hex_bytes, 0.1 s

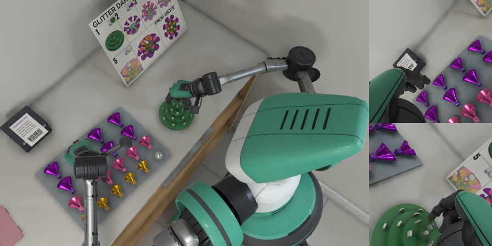R 56 1063 600, 1 100 0, -93 1 38, 31, tips 16 16 125, 16 80 127, 6 44 72, -10 41 64, -21 39 58. L -197 906 307, 6 100 -7, 59 -9 -80, 96, tips 15 12 123, 21 -106 124, 4 -106 125, -13 -107 122, -28 -104 102. Camera 1938, 7 89 44, 100 -8 0

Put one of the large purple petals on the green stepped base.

7DC7D66EE7FB80281F7848008008007F77E6805800800800800800800800800800800800800800800800000800800800800800800800800800800800800800800800
